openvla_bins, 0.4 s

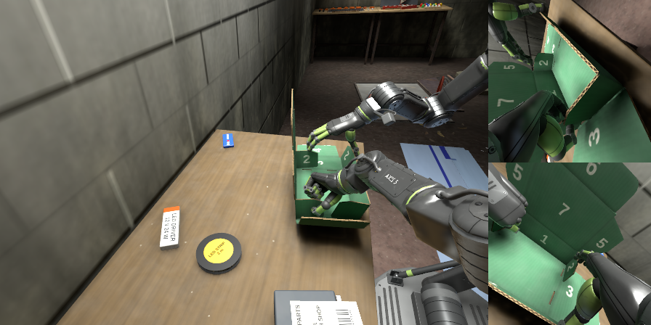R 283 -30 870, -8 82 56, -99 -13 6, 96, tips 15 -28 114, 21 121 114, 4 122 116, -12 122 112, -29 118 91. L 175 126 726, -56 75 36, -2 42 -91, 0, tips 16 -35 107, 20 -49 106, 7 -46 63, -10 -43 56, -22 -42 51. Base. Camera 1356, -6 -82 -56

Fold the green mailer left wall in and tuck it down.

129 136 133 128 128 128 255 128 128 128 128 128 128 128 128 128 128 128 128 128 128 128 128 128 128 128 128 128 0 128 128 128 128 128 128 128 128 128 128 128 128 128 128 128 128 128 128
